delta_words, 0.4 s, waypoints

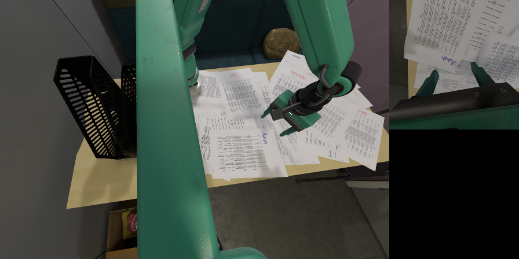R 282 425 187, 0 100 0, -59 0 81, 77. Camera 560, 0 93 36, 100 0 0

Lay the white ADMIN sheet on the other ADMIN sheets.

R right 30 down 65 away 12 ccw 40 close 17
